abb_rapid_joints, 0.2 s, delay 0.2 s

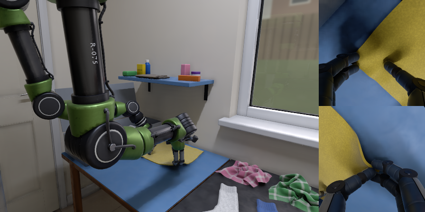R joints 0 -4 92 46 -55 112, 520 -134 46, 20 14 -97, -61 -76 -23, 0, tips 0 -1 140, 12 8 145, -12 1 143. L joints -14 6 80 23 -54 141, 528 75 19, -2 2 -100, 71 -71 -3, 43, tips 0 30 145, 12 -30 147, -12 -30 147. Torso joints 713. Base. Camera -126 -588 467, 74 64 -22, 65 -76 1
T_ROB_R: MoveAbsJ [-0.3,-4.0,91.6,46.2,-55.3,111.8], vmax, fine, tool0;
T_ROB_R: g_MoveTo 0.0;
T_ROB_R: Set_thumb [0.0,-1.4,139.9];
T_ROB_R: Set_index [11.5,7.5,144.7];
T_ROB_R: Set_middle [-11.5,1.4,142.7];
T_ROB_L: MoveAbsJ [-14.0,5.7,80.4,23.2,-54.1,140.8], vmax, fine, tool0;
T_ROB_L: g_MoveTo 42.8;
T_ROB_L: Set_thumb [0.0,30.1,145.4];
T_ROB_L: Set_index [11.5,-29.8,146.5];
T_ROB_L: Set_middle [-11.5,-29.9,146.6];
Set_torso [713.0];
Set_base [0.0,0.0,0.0];

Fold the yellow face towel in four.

T_ROB_R: MoveAbsJ [-0.3,-4.0,91.8,46.2,-55.3,111.9], vmax, fine, tool0;
T_ROB_R: Set_thumb [0.0,16.3,128.9];
T_ROB_R: Set_index [11.5,-12.4,134.6];
T_ROB_R: Set_middle [-11.5,-11.3,135.8];
T_ROB_L: MoveAbsJ [-14.6,6.9,78.7,21.6,-54.8,142.1], vmax, fine, tool0;
T_ROB_L: g_MoveTo 0.0;
T_ROB_L: Set_thumb [0.0,-1.0,132.6];
T_ROB_L: Set_index [11.5,-4.2,138.7];
T_ROB_L: Set_middle [-11.5,-4.3,138.7];
Set_base [-0.1,0.0,0.0];
